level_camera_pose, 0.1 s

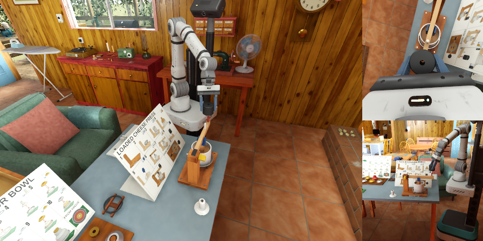R 121 509 819, -1 91 -42, -100 0 1, 58. Base. Camera 789, -2 58 82, 100 4 0
R530627455499591458400500501058 B500500500

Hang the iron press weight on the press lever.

R531628455500591458400500500048
